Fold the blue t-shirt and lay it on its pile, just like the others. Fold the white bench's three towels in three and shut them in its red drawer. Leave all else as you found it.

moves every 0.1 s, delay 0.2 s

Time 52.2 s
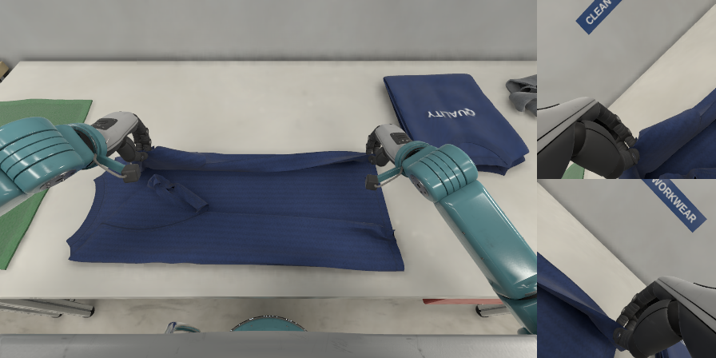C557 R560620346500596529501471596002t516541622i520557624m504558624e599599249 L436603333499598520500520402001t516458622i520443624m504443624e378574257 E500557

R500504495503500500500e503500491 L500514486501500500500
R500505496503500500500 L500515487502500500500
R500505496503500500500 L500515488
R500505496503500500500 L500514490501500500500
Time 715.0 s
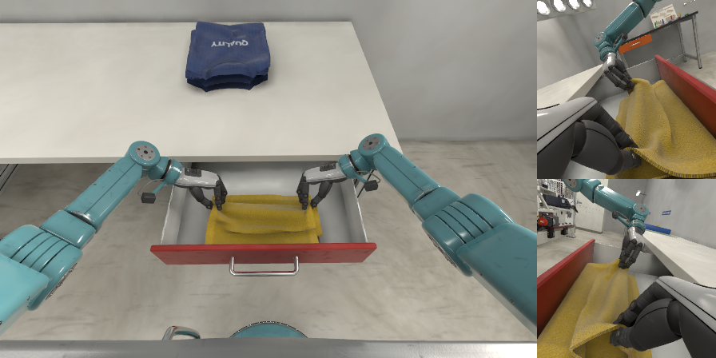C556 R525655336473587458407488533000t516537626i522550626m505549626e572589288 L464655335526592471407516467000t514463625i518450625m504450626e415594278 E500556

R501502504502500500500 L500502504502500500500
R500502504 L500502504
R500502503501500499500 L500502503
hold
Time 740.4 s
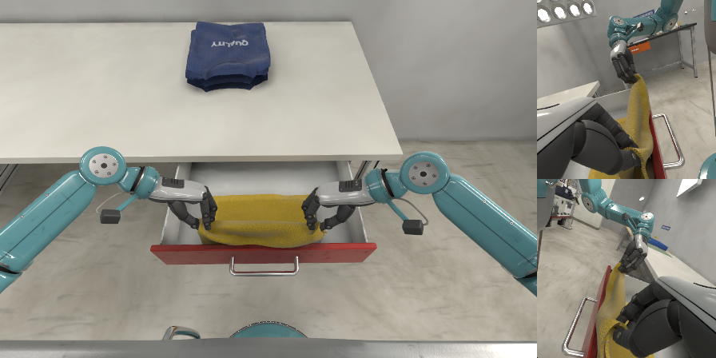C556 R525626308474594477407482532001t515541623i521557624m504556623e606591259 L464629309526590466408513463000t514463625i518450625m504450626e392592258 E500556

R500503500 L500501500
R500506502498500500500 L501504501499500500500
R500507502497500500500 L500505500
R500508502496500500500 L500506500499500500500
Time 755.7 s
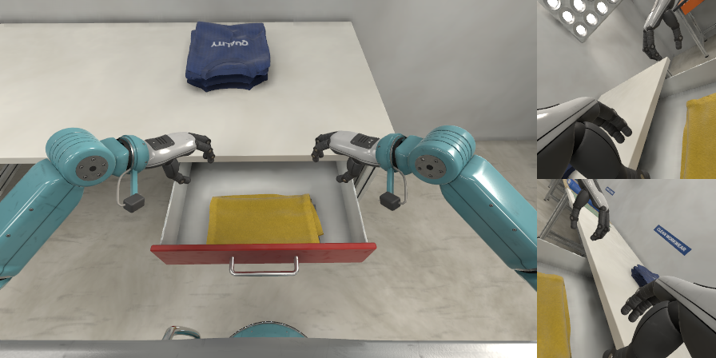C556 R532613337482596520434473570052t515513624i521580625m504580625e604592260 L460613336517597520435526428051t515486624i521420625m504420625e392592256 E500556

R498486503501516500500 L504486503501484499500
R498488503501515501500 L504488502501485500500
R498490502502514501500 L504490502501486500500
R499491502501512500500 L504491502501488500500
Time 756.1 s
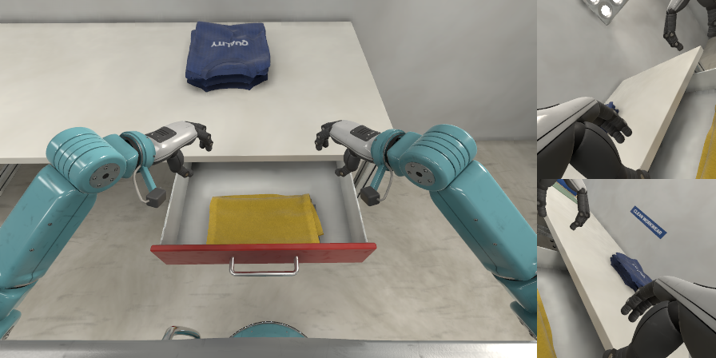C556 R532606338487596525456471585052t515513624i521580625m504580625e596598260 L462606338512596526458528414051t515486624i521420625m504420625e401598257 E500556

R499493501501510500500 L503493502501490500500
R498495502501508500500 L502495501501492500500
R498496501501507500500 L502496500501493500500
R499496501500506500500 L502497500501494500500
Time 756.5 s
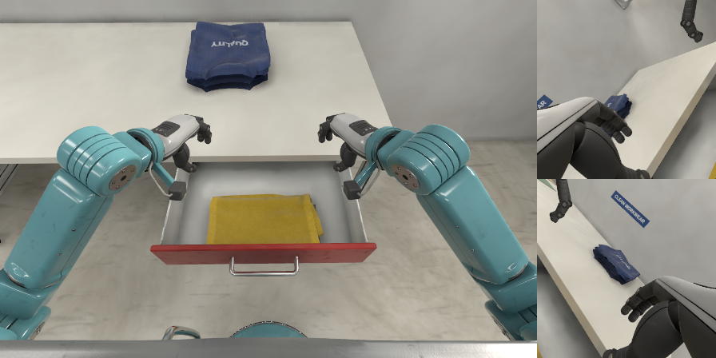C556 R532603339490595529469470590052t515513624i521580625m504580625e592600261 L463603338508596528470530409051t515486624i521420625m504420625e407601258 E500556

R499497501500505500500 L501497501501495500500
L501498501
hold
hold
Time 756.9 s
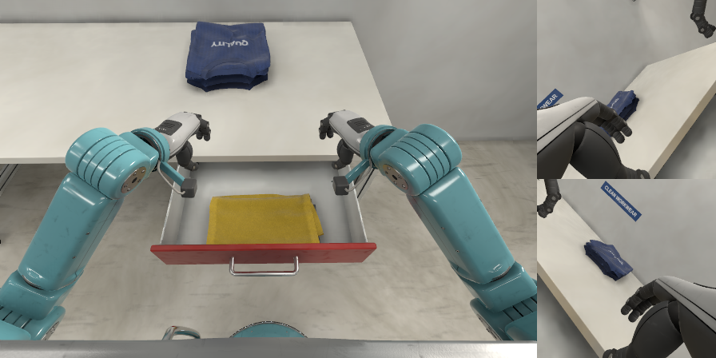C556 R531601340492595530476469592052t515513624i521580625m504580625e587602262 L463601339506595530478531407051t515486624i521420625m504420625e411603259 E500556

hold
B500502500
B501506500
B502509500
B503513500
B503517500
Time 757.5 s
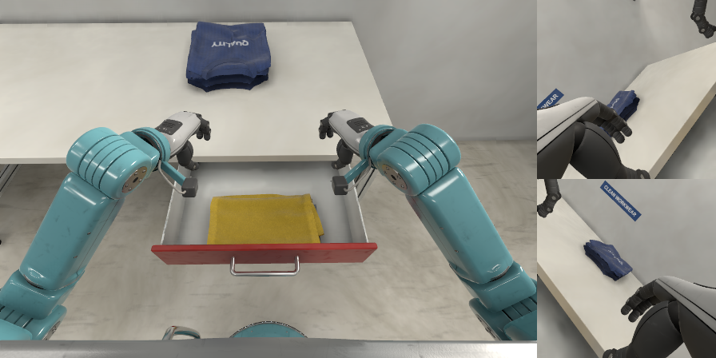C556 R531601340492595530476469592052t515513624i521580625m504580625e587601262 L463601339506595530478531407051t515486624i521420625m504420625e410603259 E500556

B503520500
B504524501
B505528501
B506531500
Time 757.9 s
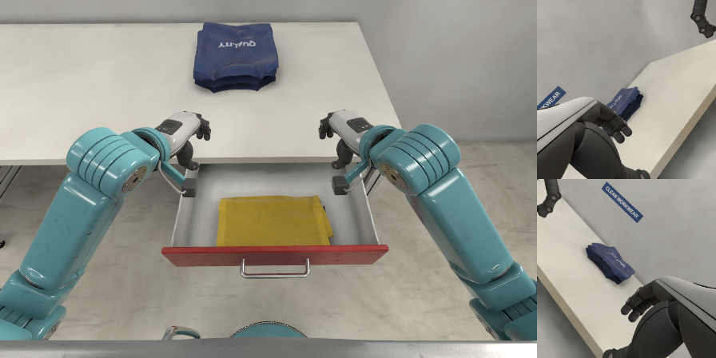C556 R531601340492595530476469592052t515513624i521580625m504580625e587601262 L463601339506595530478531407051t515486624i521420625m504420625e411603259 E500556

B506534500
B506537501
B507541501
B508544500
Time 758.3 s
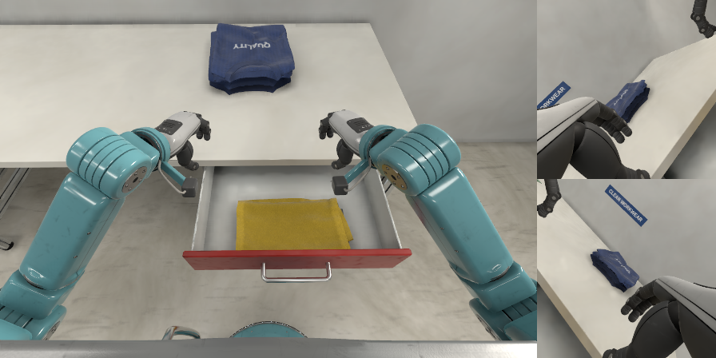C556 R531601340492595530476469592052t515513624i521580625m504580625e587601262 L463601339506595530478531407051t515486624i521420625m504420625e411603259 E500556

B509547500
B509549501
B509552501
B509555501
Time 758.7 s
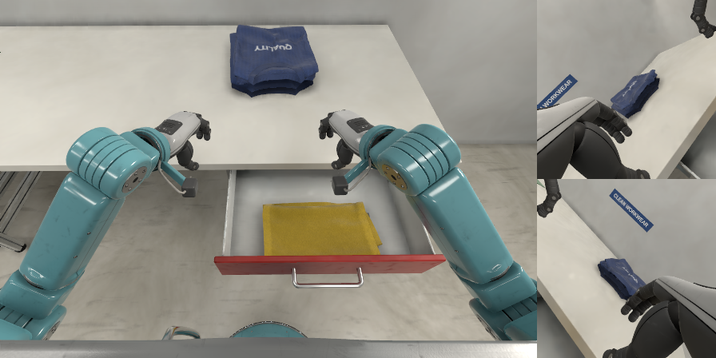C556 R531601340492595530476469592052t515513624i521580625m504580625e584601262 L463601339506595530478531407051t515486624i521420625m504420625e408603260 E500556

B510558501
B511560501
B511562501
B511564501
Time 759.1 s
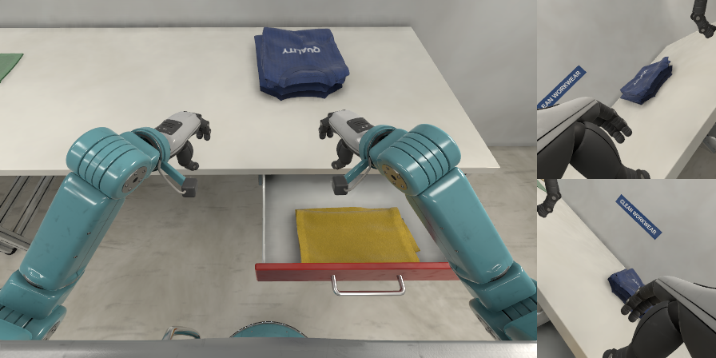C556 R531601340492595530476469592052t515513624i521580625m504580625e584601263 L463601339506595530478531407051t515486624i521420625m504420625e407603260 E500556

B512566501
B512567501
B512569501
B512570501
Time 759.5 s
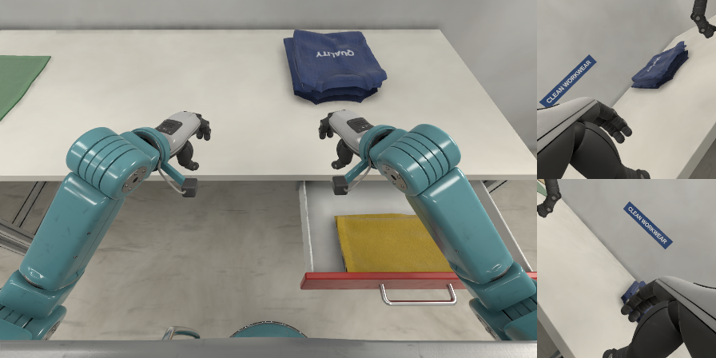C556 R531601340492595530476469592052t515513624i521580625m504580625e587602262 L463601339506595530478531407051t515486624i521420625m504420625e411603259 E500556

B513571501
B513572501
B513573501
B513574501
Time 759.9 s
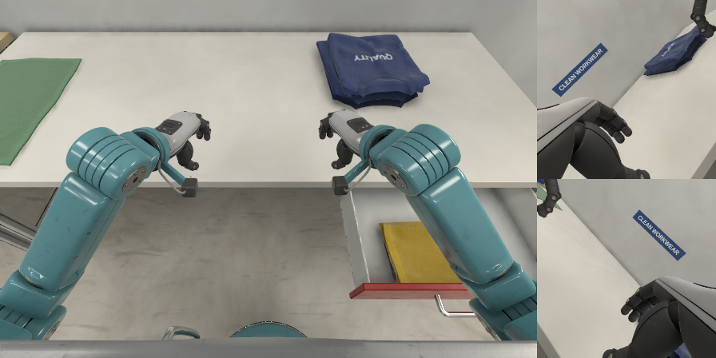C556 R531601340492595530476469592052t515513624i521580625m504580625e583601263 L463601339506595530478531407051t515486624i521420625m504420625e407603260 E500556

B513574501
B513574501
B513574501
B513574501
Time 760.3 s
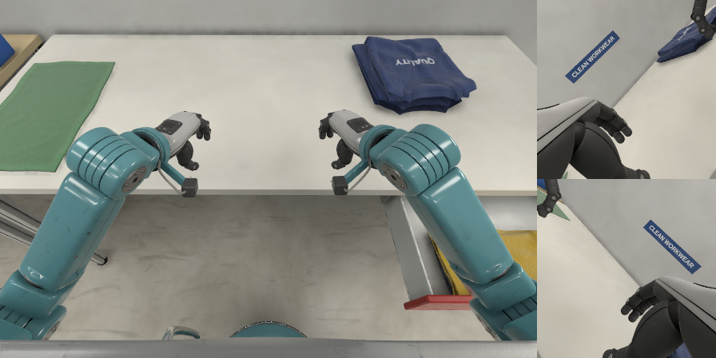C556 R531601340493595530476469592052t515513624i521580625m504580625e583601263 L463601339506595530478531407051t515486624i521420625m504420625e407603260 E500556

B513574501
B513573501
B513573501
B513572501
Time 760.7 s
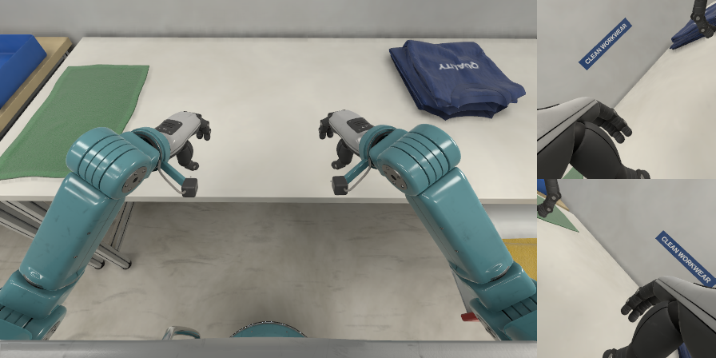C556 R531601340492595530476469592052t515513624i521580625m504580625e587601262 L463601339506595530478531407051t515486624i521420625m504420625e411603259 E500556

B513570501
B512569501
B512567501
B512566501
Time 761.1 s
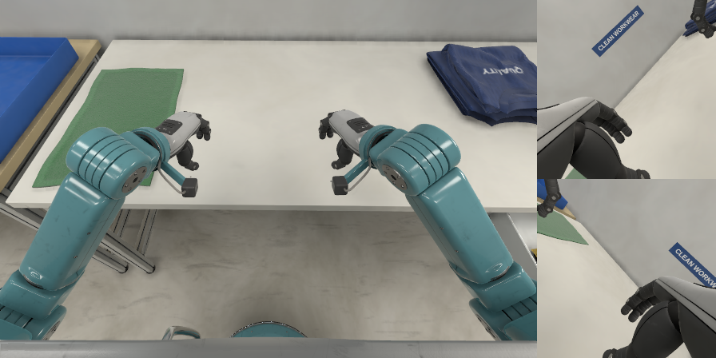C556 R531601340493595530476469592052t515513624i521580625m504580625e584601262 L463601339506595530478531407051t515486624i521420625m504420625e407603260 E500556

B511564501
B511562500
B511560500
B510558501
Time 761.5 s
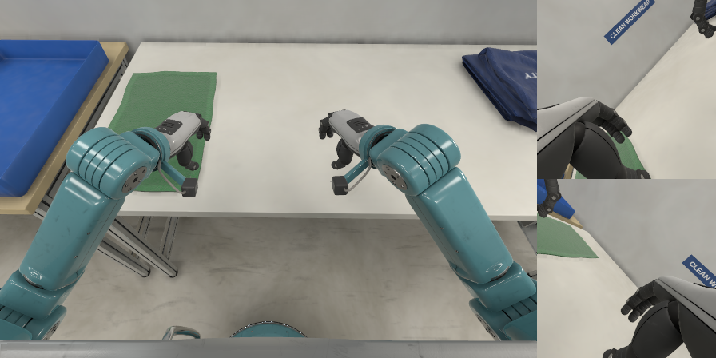C556 R531601340493595530476469592052t515513624i521580625m504580625e587601262 L463602339506595530478531407051t515486624i521420625m504420625e411603259 E500556

B510555501
B509552501
B509550501
B508547501
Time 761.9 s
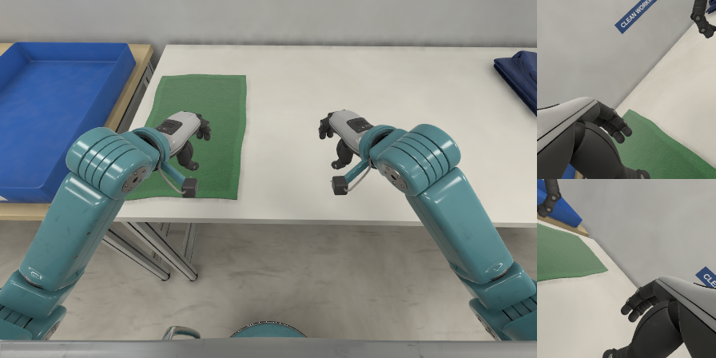C556 R531601340493595530476469592052t515513624i521580625m504580625e588602262 L463602339506595530478531407051t515486624i521420625m504420625e411603259 E500556

B508544500
B507541500
B507538500
B506534501
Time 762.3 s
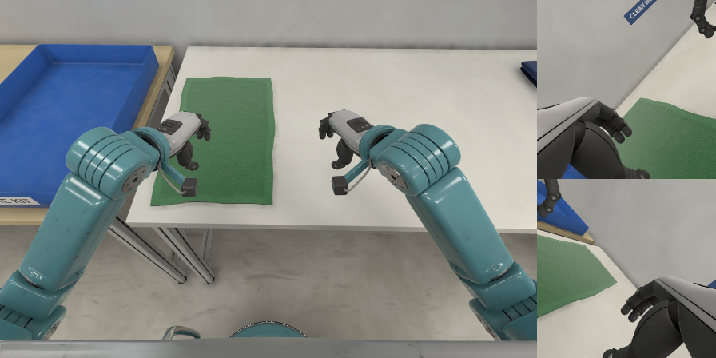C556 R531601340493595530476469592052t515513624i521580625m504580625e588601262 L463602339506595530478531407051t515486624i521420625m504420625e411603259 E500556

B505531501
B505527501
B505524500
B504521500
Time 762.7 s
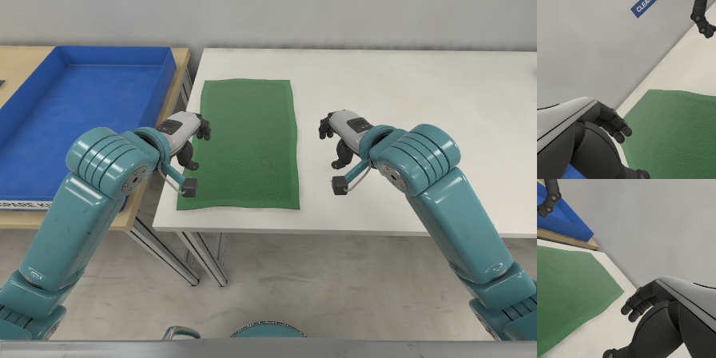C556 R531601340493595530476469592052t515513624i521580625m504580625e586601262 L463601339506595530478531407051t515486624i521420625m504420625e409603259 E500556

B503517500
B502513500
B501509500
B501505500
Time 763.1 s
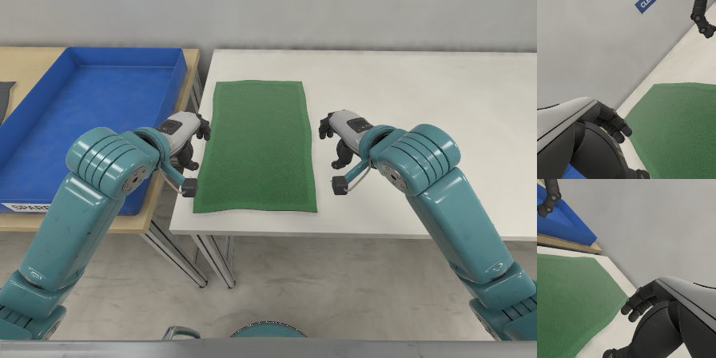C556 R531601340493595530476469592052t515513624i521580625m504580625e588601262 L463602339506595530478531407051t515486624i521420625m504420625e411603259 E500556

hold
hold
hold
hold
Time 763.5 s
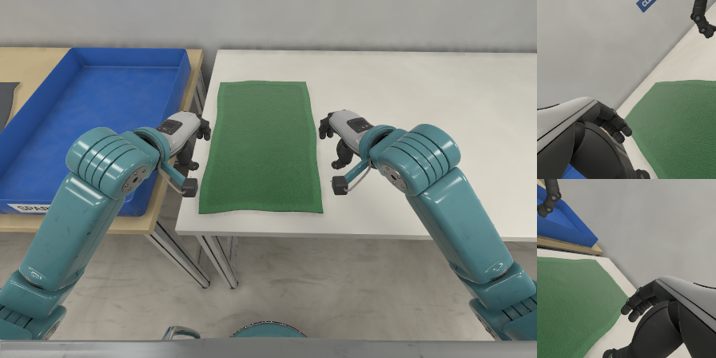C556 R531601340493595530476469592052t515513624i521580625m504580625e588601262 L463601339506595530478531407051t515486624i521420625m504420625e411603259 E500556

hold
hold
R498498505 L499498505499500500500
R496495510499501500500 L498495511
R493493515498502500500 L497493517498500500500
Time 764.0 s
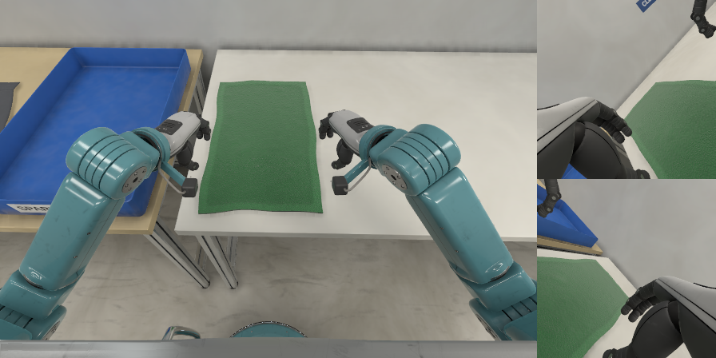C556 R531601340492595530476469592052t515513624i521580625m504580625e587601262 L463601339506595530478531407051t515486624i521420625m504420625e411603259 E500556

R492491519497502499500 L496492521497499500500
R491489524497502499500 L497489527497499501500
R490488529497503499500 L498487533497499501500
R491486535496504499500 L498486539496499501500
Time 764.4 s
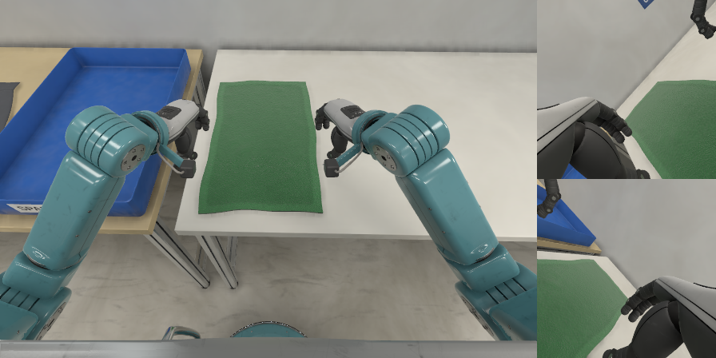C556 R528598347494596527478473594052t515513624i521580625m504580625e581599272 L462598346506596527479527406051t515486624i521420625m504420625e413599269 E500556

R492485539495504499500 L498485542495499500500
R495485542495504500500e486471536 L500485544495498500500
R497486542495504500500e494466535 L503486543495497501500
R500488539496504499500e498464532 L506488540495496501500
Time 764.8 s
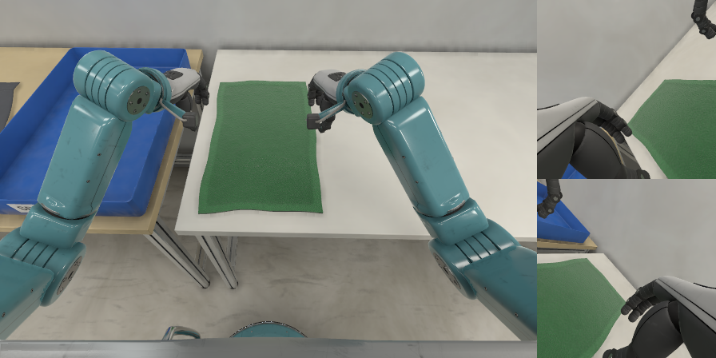C556 R525593359496598521482478596052t515513624i521580625m504580625e573593283 L461593361504598521480522405051t515486624i521420625m504420625e417593280 E500556

R500490536496504499500e494467526 L507490536496496501500
R500491531497504500500e490473519 L507492530497497501500e512473522
R500493525497503500500 L506494524498497501500e506474518
R500496519498502500500 L504495519498497500500
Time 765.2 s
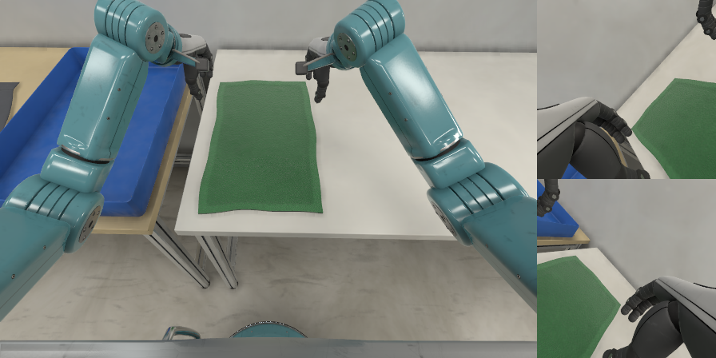C556 R524587378499599513489487598052t515513624i521580625m504580625e569575299 L463588379502599513485513402051t515486624i521420625m504420625e426578297 E500556

R500497515499501500500 L504496514
R500498508 L503498508
hold
hold
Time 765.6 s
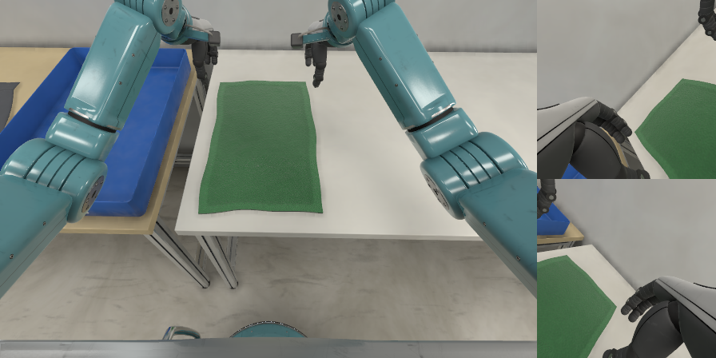C556 R524586385499599510491490599052t515513624i521580625m504580625e566571302 L465586386502599510487510401051t515486624i521420625m504420625e429572301 E500556

hold
hold
hold
R500502500 L500502500
R500507501e496510501 L500508500e502508501
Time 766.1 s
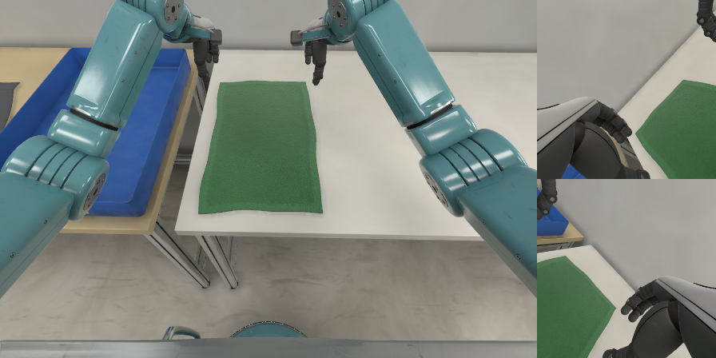C556 R524586385499599511491489599052t515513624i521580625m504580625e566570302 L465586387502599511487511401051t515486624i521420625m504420625e429572301 E500556

R500515501e494520502 L500515500499500500500e503518503
R500522501499500500500e495528503 L500522501e503526504
R500526501e496531502 L500526501e503530503
R499527500e497531502 L500527500e502530502
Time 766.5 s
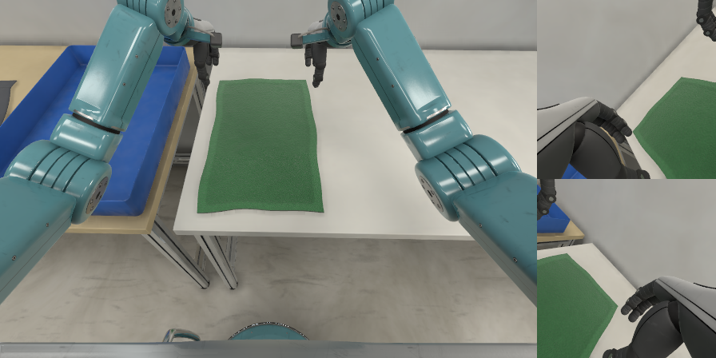C556 R524587384499599510491490599052t515513624i521580625m504580625e564573300 L465587385502600510487510401051t515486624i521420625m504420625e430574299 E500556

R500526500e498529502 L500525500e501528502
R500521500e499526503 L500521500e501525504
R500520500e498526504 L500520500e501525504
R500520500e498526504 L500520500e501525505
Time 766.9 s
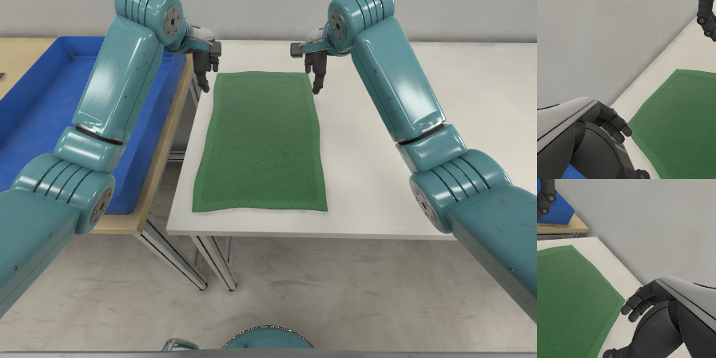C556 R525589381499600510491490599052t515513624i521580625m504580625e563575298 L465589382502600510487510401051t515486624i521420625m504420625e430575297 E500556

R500520500e498526504 L500520500e501526505
R500519500e498526505 L500520500e501525505
R500520500e498526504 L500520500e501526505
R500520500e498526504 L500519500e501525505
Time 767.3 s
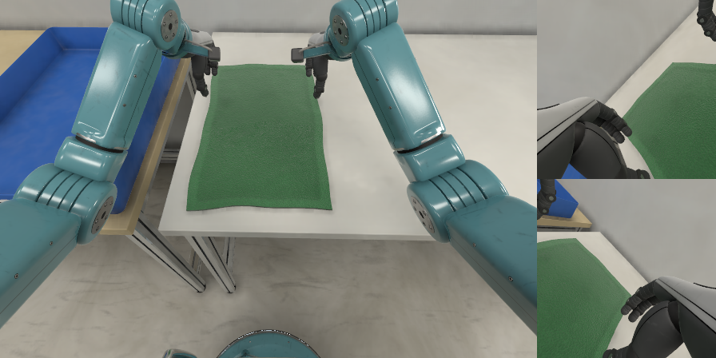C556 R524588376499599510491490599052t515513624i521580625m504580625e563579295 L465588377502600510487510401051t515486624i521420625m504420625e431579294 E500556

R500518500e498526505 L500518500e501525505
R500517499e497526505 L500517500e501525506
R500513499e496525506 L500513500e502524507
R500507499e496517505 L500506499e503516506
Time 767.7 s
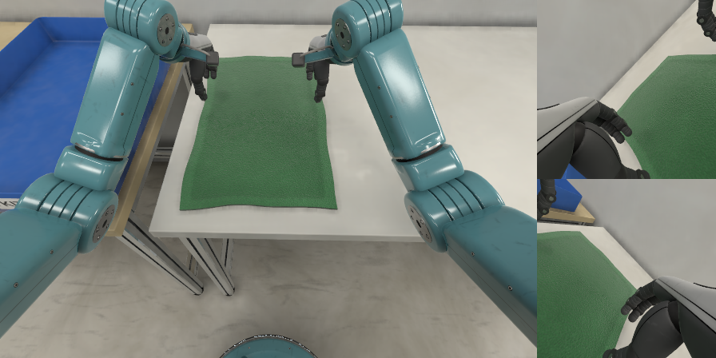C556 R524587372499599510491490599052t515513624i521580625m504580625e562579293 L465587374502599510487510401051t515486624i521420625m504420625e431580292 E500556

R500500500e497507502
R499498500501500500500
L500501500
hold
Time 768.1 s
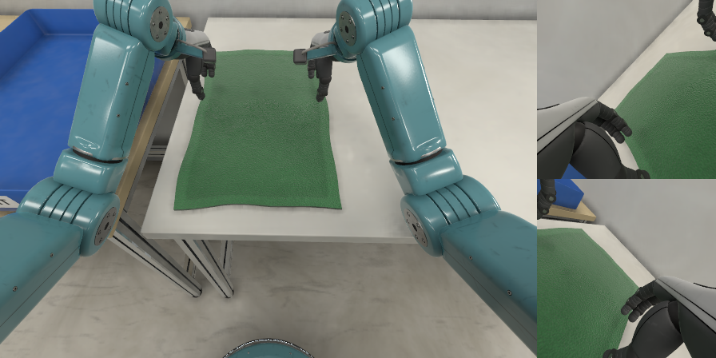C556 R524584369499599510491490599052t515513624i521580625m504580625e561581292 L465584371502599510487510401051t515486624i521420625m504420625e432581291 E500556

hold
R500501503499500500500 L500501503
R500501506499501500500t500501500i500499500m500499500e504494504 L501501506e497494503
R500502508499501500500e506491506 L501501509500499501500e496491506
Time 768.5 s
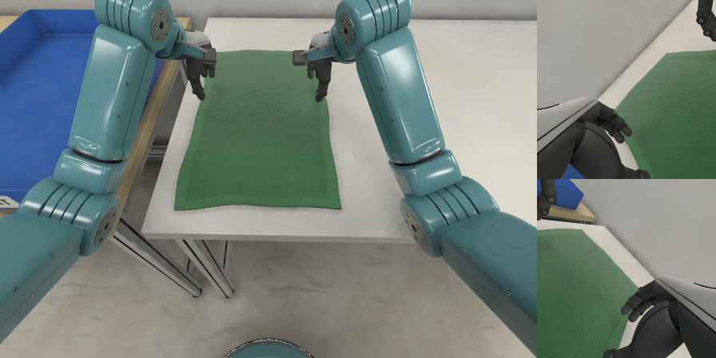C556 R524584370499599511491489599052t515513624i521580625m504580625e560581292 L465585371502599510487510401051t515486624i521420625m504420625e432581291 E500556

R500503509e505491506 L501501511499499501500e496489507
R500503512499500500500e505488507 L501503514e496487508
R500503515498501500500e505485509 L501503516499499500500e496485509
R501505517498501500500e503484510 L501505517498499500500e498484509
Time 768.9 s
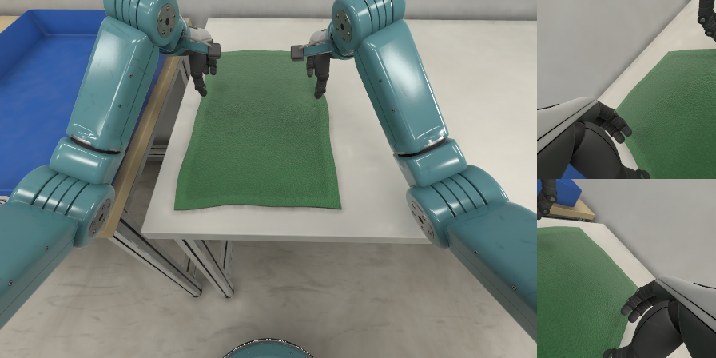C556 R524585373499600509492491599050t515514624i521580625m504580625e562578294 L466585375501600509488509401051t515486624i521420625m504420625e430578294 E500556

R501507517497501500500e499485508 L501507517498499500500i500501500m500501500e503485509
R500508518497502500500 L501508517498499500500
R499509518498502500500 L502509516498499500500
R500510516498500500500 L502509515498498500500
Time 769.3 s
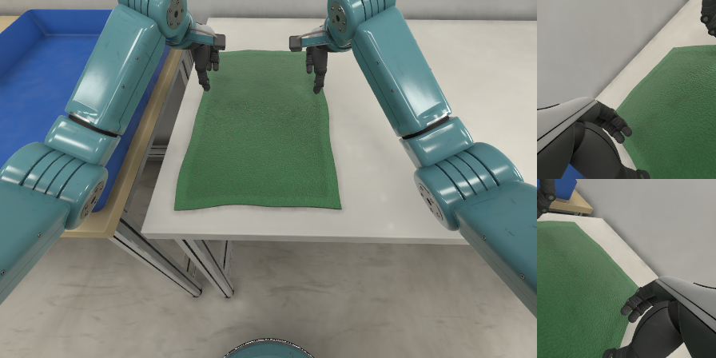C556 R525588381500600504494496600050t515514624i521580625m504580625e562570298 L466588383500600505490505401051t515486624i521421625m504420625e431570298 E500556

R501510515 L501510512
R500511512499499500500 L501510509499498500500
R499511510499499500500 L500511507499498500500
R500510508499498500500 L501510506
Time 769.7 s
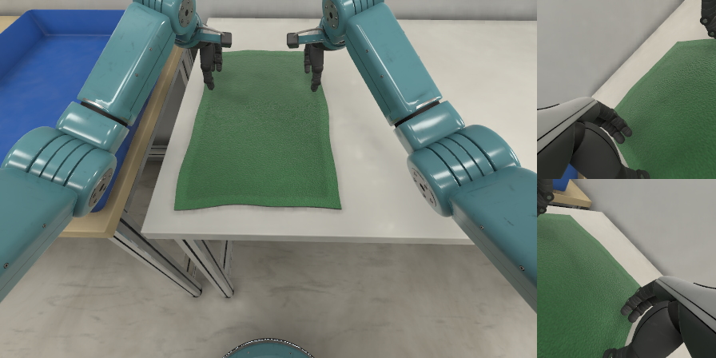C556 R524592387500600502494498600050t515514624i521580625m504580625e558566301 L467592388500600503492503400051t515486624i521421625m504421625e435567300 E500556

R500508507 L501509504500499500500
R500507505 L501507503
R500506504 L500505502499499500500
L500503501
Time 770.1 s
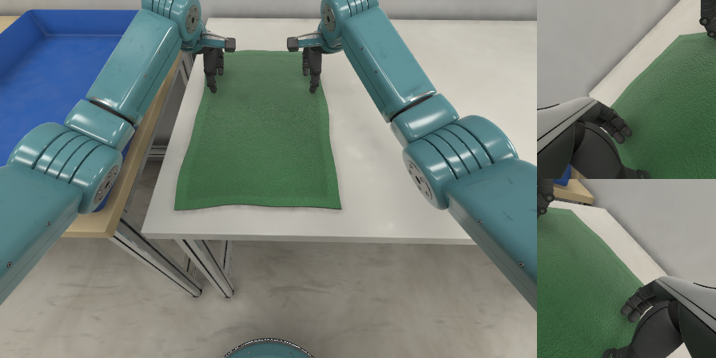C556 R524596390500600501492499600050t515514624i521580625m504580625e556564301 L467596390500600502494502400051t515486624i521421625m504421625e437566300 E500556

hold
hold
hold
hold
hold
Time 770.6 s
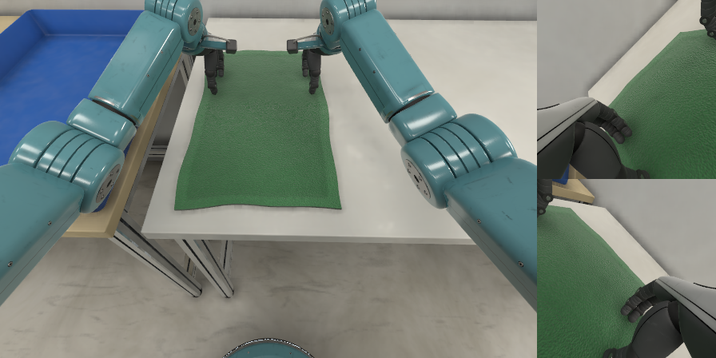C556 R524597391500600501492499600050t515514624i521580625m504580625e556563301 L467597390500600501495501400051t515486624i521421625m504421625e437566301 E500556

R500501500 L500501500
R500502500
R500503500 L500503500
R500504500 L500504500
R500504500 L500504500
R500504500 L500504500
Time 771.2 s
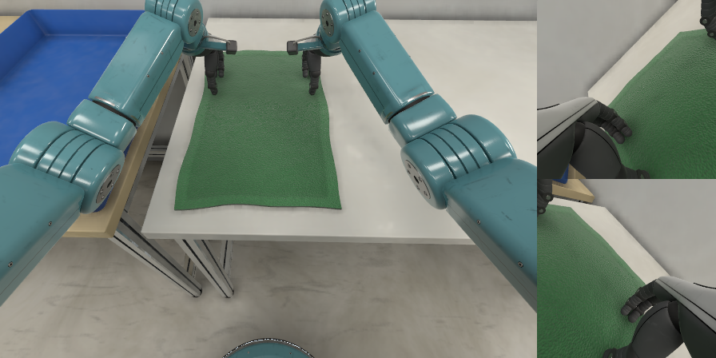C556 R524598391500600501492499600050t515514624i521580625m504580625e556564301 L467597390500600501495501400051t515486624i521421625m504421625e437566300 E500556

R500503500 L500503500
R500503500 L500503500
R500503500 Lt500499500
Lt501499500
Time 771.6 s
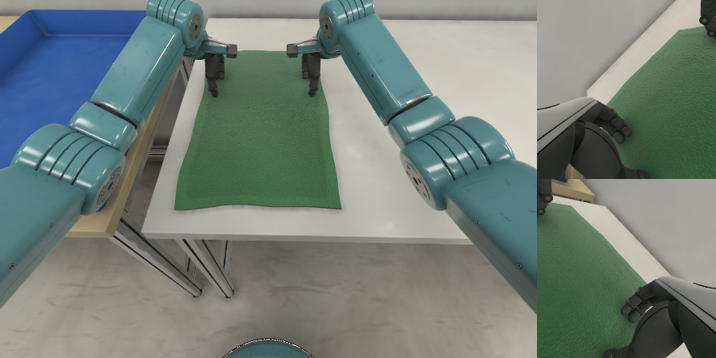C556 R524599391500600501492499600050t515514624i521579625m504579625e556564301 L467599390500600501495501400050t515486624i521421625m504421625e438567300 E500556

R500503500499499500500
Li501500500m501500500
hold
Rm501500500
R500504500
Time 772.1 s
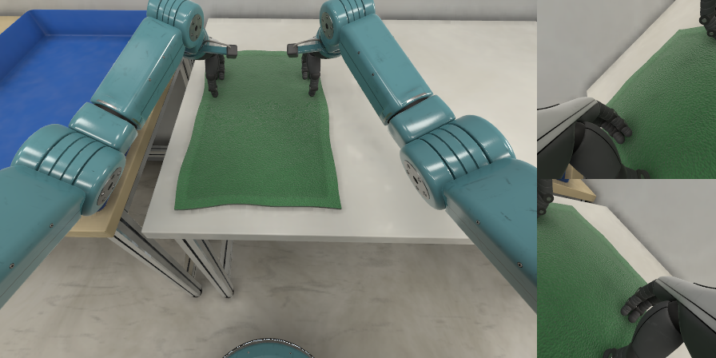C556 R524599391500600501492499600050t515514624i521579625m504579625e556564301 L467599390500600501495501400050t515486624i521421625m504421625e438567300 E500556

Rt500502500i500498500m500498500 L500503500t501498500i500502500m500502500
Rt500505500i500497500 Lt501494500i500504500
Rt501512499i500493500m500496500 Lt501488499i499507499m500504499
R500504500t501517498i500490499m500495499 Lt501483498i499510499m500505499
Rt501515498i500490499m500494499 Li499509499m500506499
Ri500492499m500494499 Lm500505500
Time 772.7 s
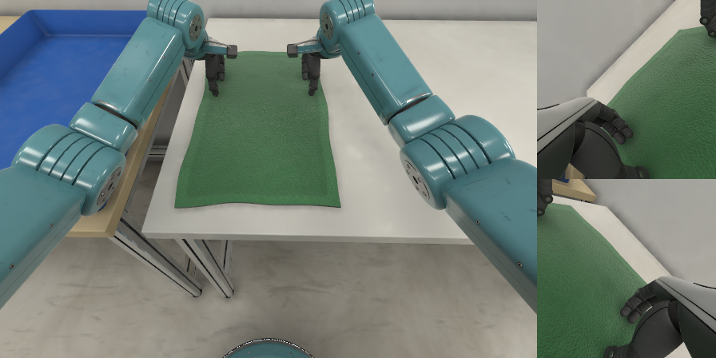C556 R524599391500600501492499600041t515520624i521575625m504577625e556564302 L467599390500600501495501400040t515479624i521426625m505424625e438567300 E500556

Rt500503499m500496500 Lt500497500i500503500m500504500
Rt500499501i500498500 Lt500502500i501500500m500501500
Rt500498501m500499501 Lt499506501i501498501m499500501
Rt500496501i500501500m500500501 Lt499508502i500496501
